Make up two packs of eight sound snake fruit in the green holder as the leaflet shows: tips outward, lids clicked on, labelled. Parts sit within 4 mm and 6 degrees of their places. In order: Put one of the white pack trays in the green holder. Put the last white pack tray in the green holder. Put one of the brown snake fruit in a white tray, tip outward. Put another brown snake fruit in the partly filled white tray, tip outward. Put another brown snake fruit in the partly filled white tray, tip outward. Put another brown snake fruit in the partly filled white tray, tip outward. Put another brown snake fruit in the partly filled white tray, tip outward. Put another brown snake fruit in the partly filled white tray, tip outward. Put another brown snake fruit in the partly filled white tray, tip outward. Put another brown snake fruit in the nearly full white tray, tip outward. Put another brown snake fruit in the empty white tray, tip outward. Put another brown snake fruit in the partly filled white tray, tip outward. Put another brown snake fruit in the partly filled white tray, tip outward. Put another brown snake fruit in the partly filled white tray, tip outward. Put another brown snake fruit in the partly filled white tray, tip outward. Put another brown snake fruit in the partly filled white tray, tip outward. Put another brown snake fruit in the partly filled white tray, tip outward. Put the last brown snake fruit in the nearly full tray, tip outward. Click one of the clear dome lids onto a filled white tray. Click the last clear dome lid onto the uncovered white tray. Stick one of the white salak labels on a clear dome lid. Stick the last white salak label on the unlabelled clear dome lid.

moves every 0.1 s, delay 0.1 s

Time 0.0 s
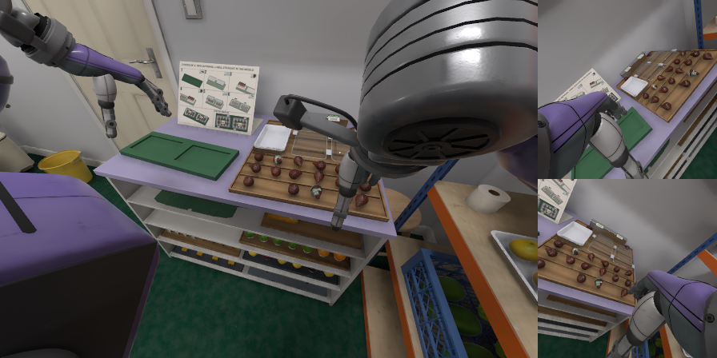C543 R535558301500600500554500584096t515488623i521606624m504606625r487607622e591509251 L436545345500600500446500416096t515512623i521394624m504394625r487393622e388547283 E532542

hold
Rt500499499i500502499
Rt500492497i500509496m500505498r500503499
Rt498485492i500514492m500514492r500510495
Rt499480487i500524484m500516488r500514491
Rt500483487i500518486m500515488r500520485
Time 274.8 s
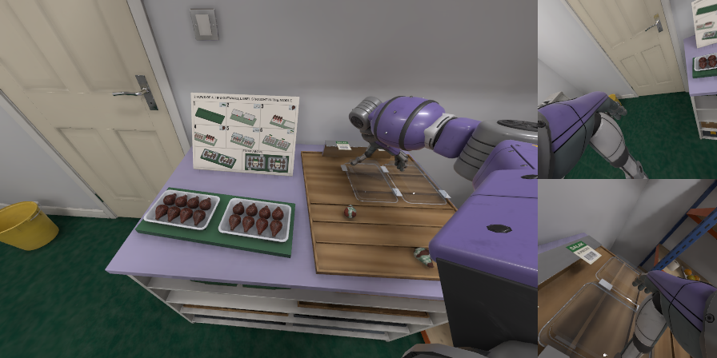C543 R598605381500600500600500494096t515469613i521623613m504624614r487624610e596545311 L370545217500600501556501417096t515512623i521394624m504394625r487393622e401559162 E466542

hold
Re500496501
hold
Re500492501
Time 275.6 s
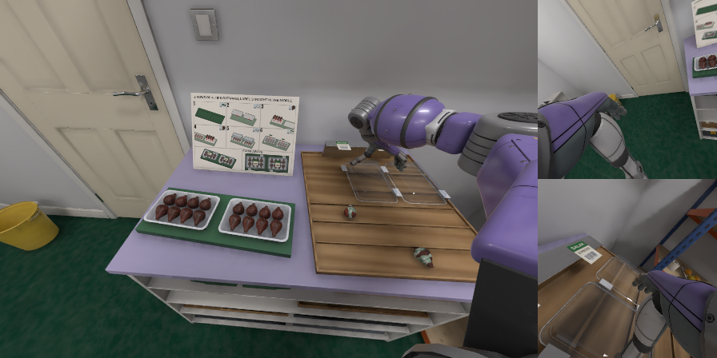C543 R598605381500600500600500494096t515469613i521623613m504624614r487624610e596540312 L370545217500600501556501417096t515512623i521394624m504394625r487393622e401558162 E466542

hold
Re499492502
hold
hold
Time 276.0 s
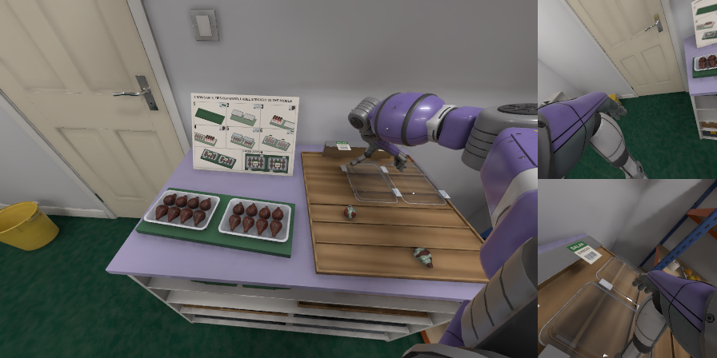C543 R598605381500600500600500494096t515469613i521623613m504624614r487624610e595537313 L370545217500600501556500417096t515512623i521394624m504394625r487393622e401559162 E466542

hold
hold
R500511500
R500522500
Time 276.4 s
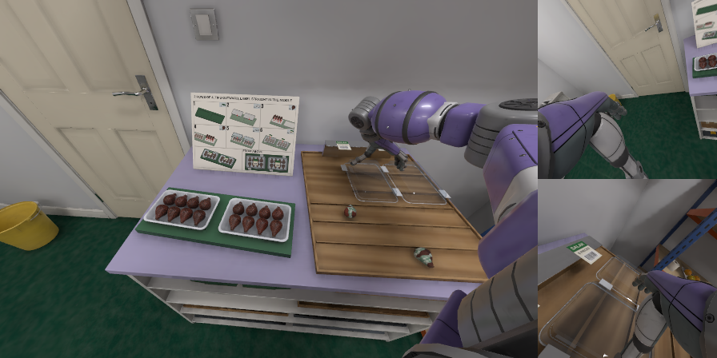C543 R598607381500600500600500494096t515469613i521623613m504624614r487624610e595538313 L370545217500600501556501417096t515512623i521394624m504394625r487393622e401558162 E466542

R500524500
R500520500
R500516499
R500513499
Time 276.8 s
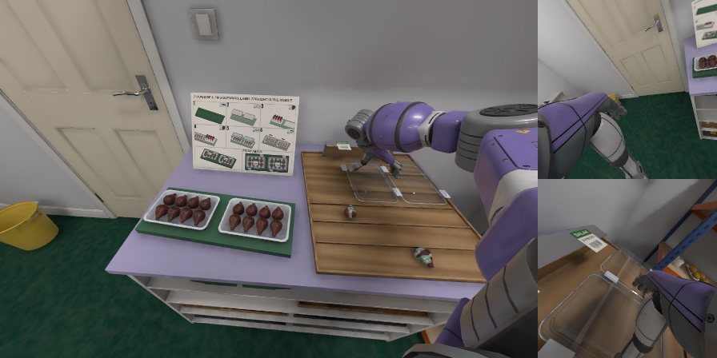C543 R598616380500600500600500494096t515469613i521623613m504624614r487624610e593541314 L370545217500600501556501417096t515512623i521394624m504394625r487393622e401558162 E466542

R500508500
hold
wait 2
Rt500505503i500494504m500495504r500494504
hold
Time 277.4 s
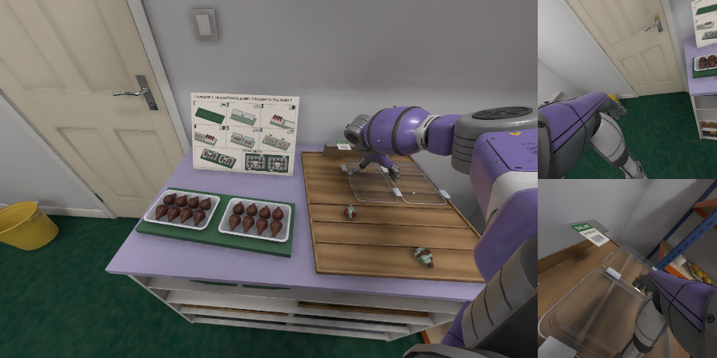C543 R598618380500600500600500494096t515470613i521623613m504624614r487624610e592541315 L370545217500600501556501417096t515512623i521394624m504394625r487393622e401558162 E466542

Ri500494504m500495504r500495504
Rt500502501i500495503m500494503r500495503
Ri500496503m500494503r500495503
Rt500502501i500496503m500495503r500495503
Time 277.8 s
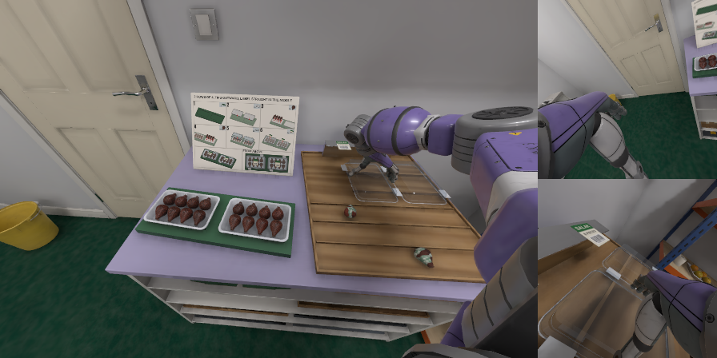C543 R598618380500600500600500494096t515475616i521616618m504617619r487617616e592541315 L370545217500600501556501417096t515512623i521394624m504394625r487393622e401558162 E466542

Rt500504502i500496503m500496503r500496503
Rt500505503i500494503m500496503r500496503
Rt500503502i500494504m500495503r500495503
Rt500502501i500497501m500499500r500495503
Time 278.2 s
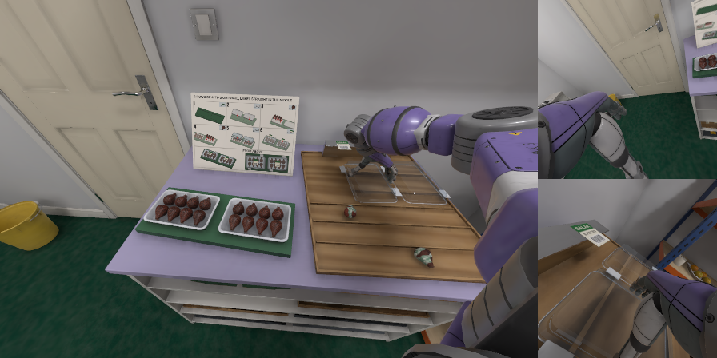C543 R598618380500600500600500494096t515477617i521612621m504612623r488612619e592541315 L370545217500600501556501417096t515512623i521394624m504394625r487393622e401558162 E466542

Rt500506502i500496501m500499499r500498501
Rt500508503i500495501r500498501
Ri500494503m500497501r500497501
Rt500508503m500496502
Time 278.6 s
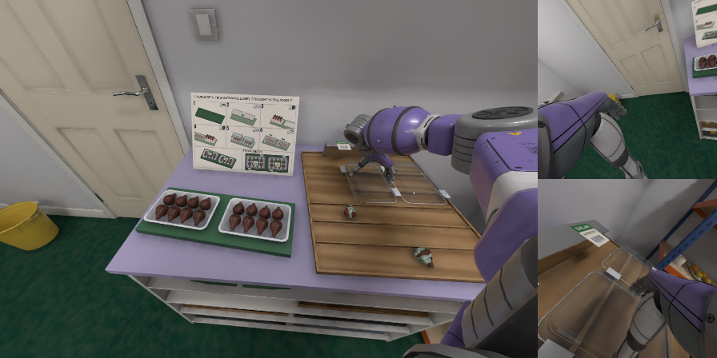C543 R598618381500600500600500494096t515480619i521611621m504612622r487610620e592541315 L370545217500600501556501417096t515512623i521394624m504394625r487393622e401558162 E466542

Rt500506502i500493503r500496501
hold
Rm500498500
R501497500
R501490500
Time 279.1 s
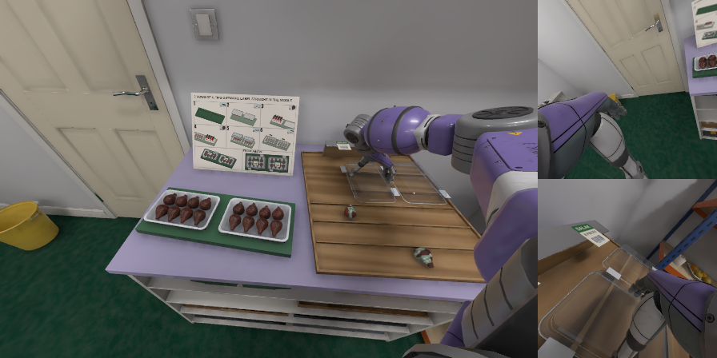C543 R598618381500600500600500494096t515481619i521608623m504609623r487608621e593541315 L370545217500600501556501417096t515512623i521394624m504394625r487393622e401558162 E466542

R502480500
R502469500
R493466499500498500500
R480473495499492500500
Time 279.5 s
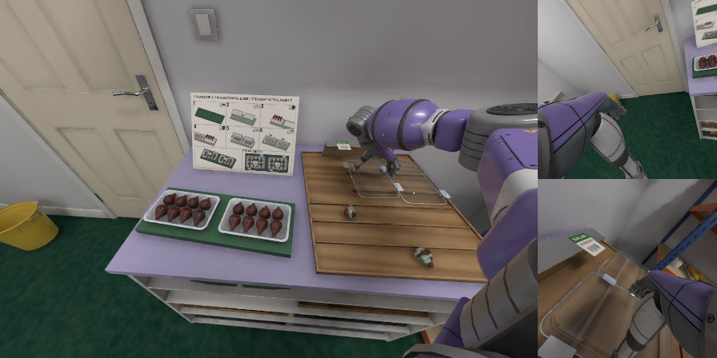C543 R598608381500600500600500494096t516483620i521608623m504609623r487608621e596538313 L370545217500600501556501417096t515512623i521394624m504394625r487393622e401558162 E466542

R468482493499487500500
R458490491500483500500e504495497
R454496490500481500500t499505501i500495502m500497501e500494501
R451498489500480501500
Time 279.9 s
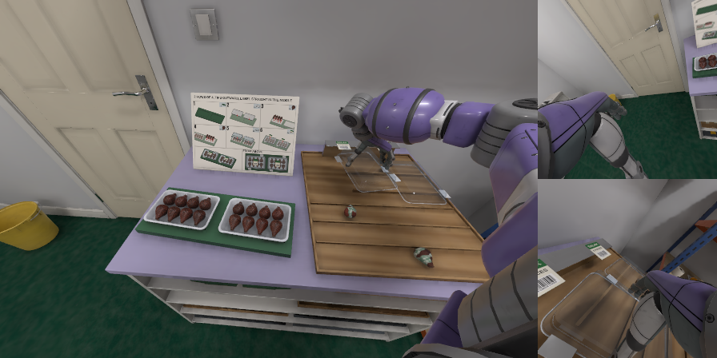C543 R583601377500600500599499515096t516483620i521608623m504609623r487608621e597536311 L370545217500600501556501417096t515512623i521394624m504394625r487393622e401558162 E466542

R449498489499480501500
R448498488499480500500
R446498488500480500500
R445498488500481501500
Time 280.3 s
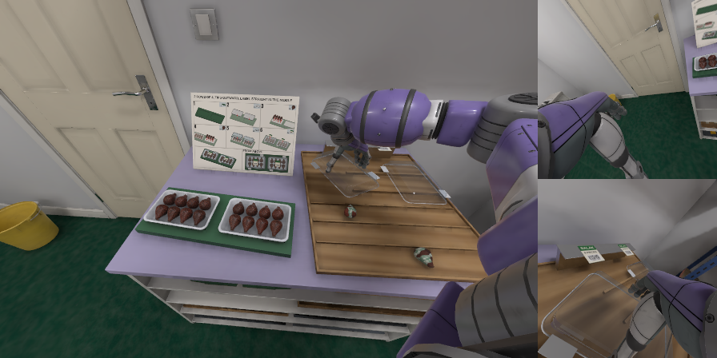C543 R562600373501600500590499543096t515484620i521608623m504608624r488607621e594536314 L370545217500600501556501417096t515512623i521394624m504394625r487393622e401558162 E466542

R445499488499481501500
R444499488499481500500
R443499487500482500500e473499516
R444499487500483501500e470497516
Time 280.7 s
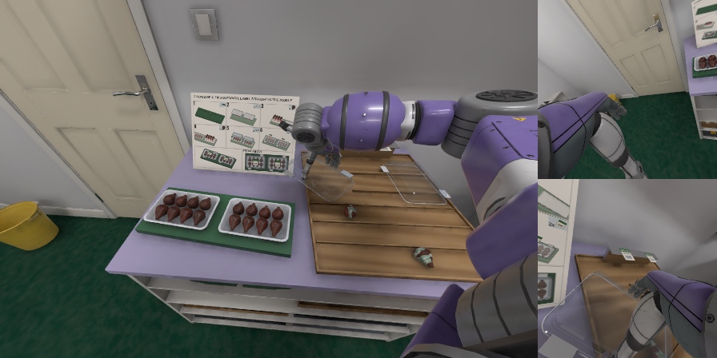C543 R538599368501600500575500567096t515484620i521608623m504608624r488607621e584536321 L370545217500600501556501417096t515512623i521394624m504394625r487393622e401558162 E466542

R444499488500484501500
R445500488500485500500
R444499487500485500500
R444500487499486500500e463501511
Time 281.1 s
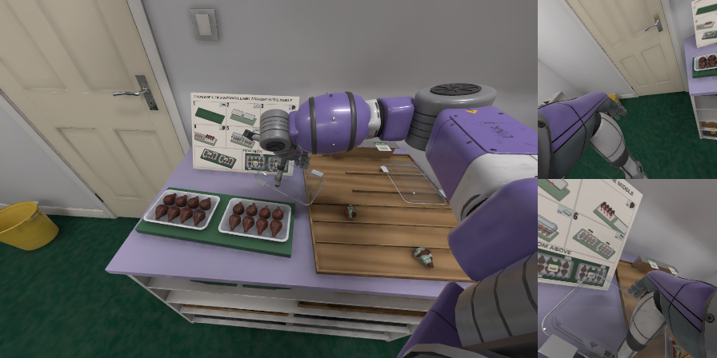C543 R514599363501600500557500582096t515484620i521608623m504607624r488607621e570536327 L370545217500600501556501417096t515512623i521394624m504394625r487393622e401558162 E466542

R443500487500486501500t499503501i499495502m500498501r500498501e458498510
R445501488500487501500
R446501488500489500500
R445501488500489501500
